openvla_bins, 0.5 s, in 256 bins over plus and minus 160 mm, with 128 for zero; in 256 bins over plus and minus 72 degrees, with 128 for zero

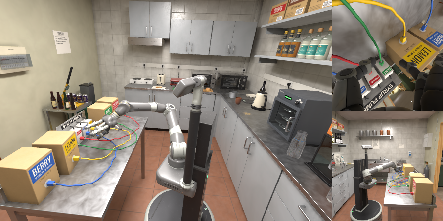R -490 177 1108, -64 74 -21, -5 -32 -95, 65, tips 0 -45 176, 30 124 158, 0 43 178, -30 125 157. Base. Camera 736, 4 -93 -37

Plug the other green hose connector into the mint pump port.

173 99 105 173 130 107 108 128 128 128 128 128 128 128 128 128 128 128 128 128 128 128
